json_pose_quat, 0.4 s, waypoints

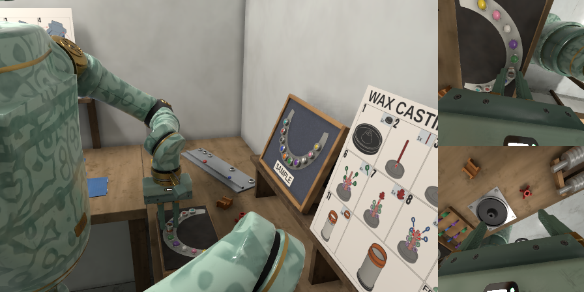R 456 -341 962, 0 0 -100, -7 -100 0, 110. L 309 126 883, 0 0 -100, -97 -24 0, 21. Base. Camera 417 -594 1394, 2 92 -39, 100 -1 1
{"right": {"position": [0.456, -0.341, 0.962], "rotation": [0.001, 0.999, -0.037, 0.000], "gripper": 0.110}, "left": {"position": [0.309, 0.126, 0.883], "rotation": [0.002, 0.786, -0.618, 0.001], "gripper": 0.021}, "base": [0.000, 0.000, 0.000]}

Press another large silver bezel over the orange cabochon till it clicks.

{"right": {"position": [0.456, -0.342, 0.962]}, "left": {"position": [0.309, 0.126, 0.877], "gripper": 0.000}}
